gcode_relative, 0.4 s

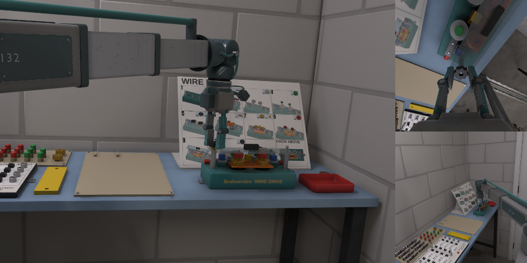R 586 -561 112, 0 0 -100, -87 -50 0, 31. Base. Camera -416 -306 331, 96 -20 -19, -19 -98 6

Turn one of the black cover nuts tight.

G91 G1 X0.0 Y0.0 Z0.0 A0.0 B0.0 C-8.7 S0.2
